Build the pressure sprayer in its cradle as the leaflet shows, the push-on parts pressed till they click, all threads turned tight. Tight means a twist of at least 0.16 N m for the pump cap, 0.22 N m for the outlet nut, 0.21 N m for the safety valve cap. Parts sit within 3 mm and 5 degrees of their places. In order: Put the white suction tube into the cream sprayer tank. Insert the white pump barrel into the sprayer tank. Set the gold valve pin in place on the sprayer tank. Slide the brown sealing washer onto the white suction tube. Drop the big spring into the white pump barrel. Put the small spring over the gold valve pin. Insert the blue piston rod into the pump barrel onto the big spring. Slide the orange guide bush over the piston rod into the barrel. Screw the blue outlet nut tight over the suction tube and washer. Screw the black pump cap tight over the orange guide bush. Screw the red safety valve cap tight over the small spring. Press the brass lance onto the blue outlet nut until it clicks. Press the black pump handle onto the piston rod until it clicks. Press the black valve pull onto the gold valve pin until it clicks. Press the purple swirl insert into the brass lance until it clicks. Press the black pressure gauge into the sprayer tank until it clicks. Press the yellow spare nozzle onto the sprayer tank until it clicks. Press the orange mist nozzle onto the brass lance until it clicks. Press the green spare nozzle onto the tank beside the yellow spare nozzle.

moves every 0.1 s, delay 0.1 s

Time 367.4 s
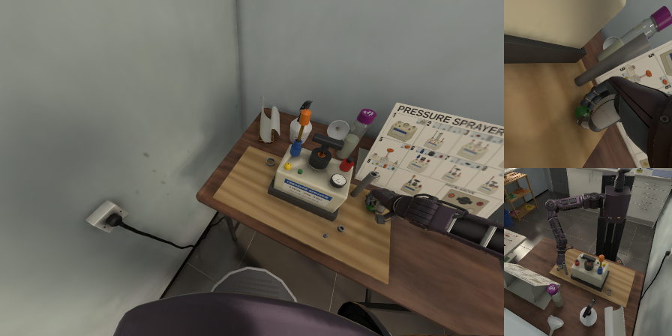C553 R598638312514599500499500600016t513523604i520552605m505551605r492533554l482533549e611555237

R499448500t501518495i499492497m500491496l501500498
R498440499r500500498
R498438499t501519494i498490497m499489495r500500498l500500498
R498438500t502522492i498490496m499488494r500500498l500500498
R497438501t502524491i498489496m499487494r500500498
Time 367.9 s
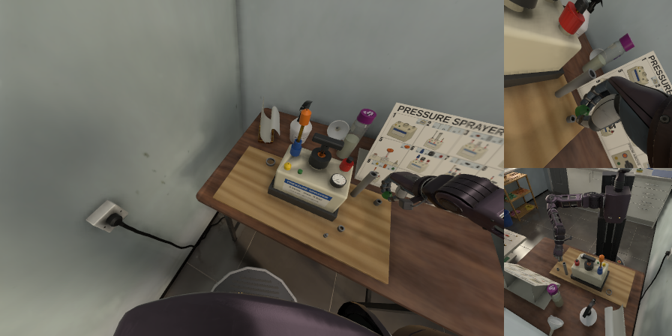C553 R598610312514599500499500600015t513524604i520552605m505550605r492533551l482533546e611552226

R491440502r500500498l500500498
R482443504r500501498
R468451507l500501498
R457459510
R448469512
